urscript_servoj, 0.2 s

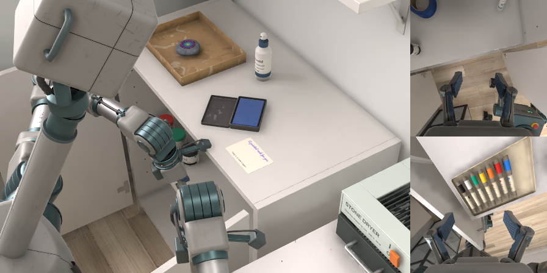R joints 126 21 -63 109 -71 115 -86, 451 -42 859, 0 0 -100, 0 -100 0, 96. L joints 82 91 -56 139 74 -80 57, 442 379 661, 29 7 -95, 13 -99 -3, 67. Torso joints 55. Base. Camera 418 -725 1848, 5 74 -67, 99 -11 -4
servoj([2.1971, 0.3613, -1.1043, 1.9022, -1.2447, 2.0065, -1.4950]) # right
rq_move(0) # right
servoj([1.4334, 1.5937, -0.9730, 2.4222, 1.2930, -1.4041, 0.9884]) # left
rq_move(77) # left
set_torso([0.055])
set_base([0.000, 0.000, 0.0000])

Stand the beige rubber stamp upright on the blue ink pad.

servoj([2.1963, 0.3615, -1.1045, 1.9023, -1.2446, 2.0061, -1.4950]) # right
servoj([1.3509, 1.4981, -1.0342, 2.3743, 1.0311, -1.3184, 1.0998]) # left
set_base([0.000, 0.000, -0.0001])
